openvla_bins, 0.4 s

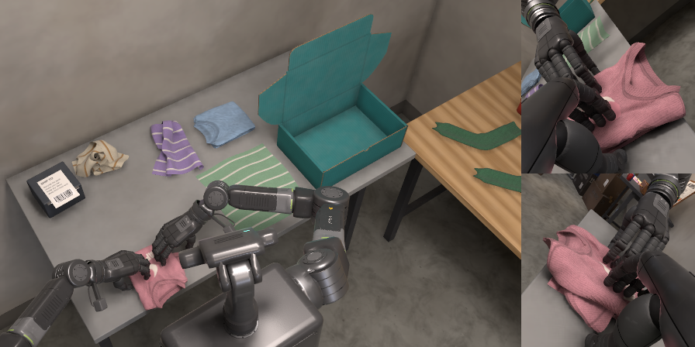R -240 231 1735, -26 69 67, -78 26 -57, 62, tips 15 9 124, 21 85 125, 4 86 125, -12 86 122, -27 88 109. L -338 292 1691, 15 48 86, -81 56 -17, 37, tips 15 -21 124, 21 -73 126, 4 -73 125, -13 -73 121, -28 -75 109. Base. Camera 1560, 3 -60 -80

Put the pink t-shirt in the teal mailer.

127 129 128 128 128 128 139 128 133 128 128 124 129 128 124 129 128 124 128 128 124 128 129 127 129 128 128 128 69 128 123 128 128 133 128 128 132 128 128 132 128 128 132 128 128 128 128
